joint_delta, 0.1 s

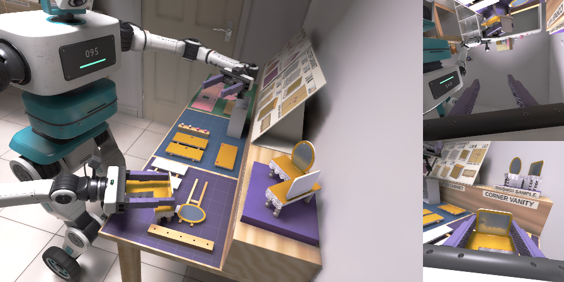R joints -5 43 -24 121 -142 10 -1, 500 -121 896, 79 60 -10, 60 -80 0, 83. L joints 72 54 -71 67 -11 93 89, 477 195 1085, -23 -97 0, 97 -23 0, 70. Torso joints 327. Base. Camera 734 -554 1441, -24 77 -59, 91 40 15

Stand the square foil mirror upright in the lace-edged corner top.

R500500499500501503501515 L500500500499500500500500 B500500500
